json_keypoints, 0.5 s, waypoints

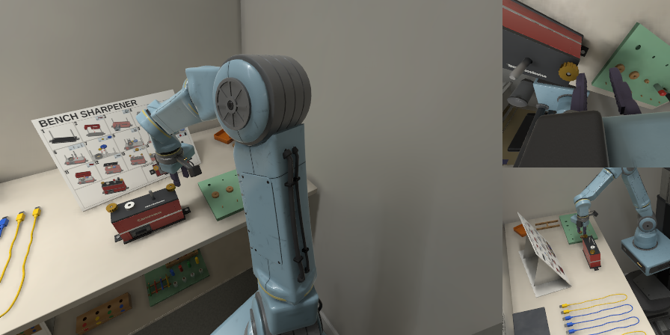R 493 0 120, 1 0 -100, 46 -89 1, 31. Base. Camera 6 129 550, 59 -50 -64, -64 -76 0
{"arm": {"points": [491.9, 0.4, 240.3, 480.8, 22.7, 120.2, 504.5, -22.6, 120.4]}, "base": [0.0, 0.0, 0.000]}

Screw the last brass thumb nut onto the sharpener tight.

{"arm": {"points": [484.1, 34.3, 242.8, 472.4, 56.9, 122.7, 496.3, 11.6, 122.8]}, "base": [0.0, 0.2, 0.000]}
